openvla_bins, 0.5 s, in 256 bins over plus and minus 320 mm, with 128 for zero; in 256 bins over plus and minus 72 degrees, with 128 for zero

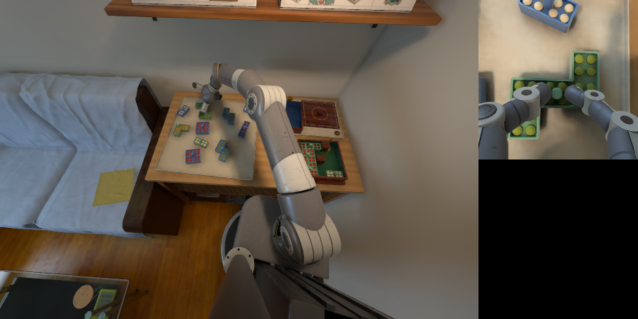R -224 -327 989, -49 30 82, 12 -91 40, 15, tips 0 -21 175, 30 121 160, 0 18 178, -30 125 157. Base. Camera 788, 0 -45 -89

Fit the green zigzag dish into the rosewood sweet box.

128 127 126 128 128 128 0 128 135 125 128 125 131 128 116 122 128 125 130 128 128 128
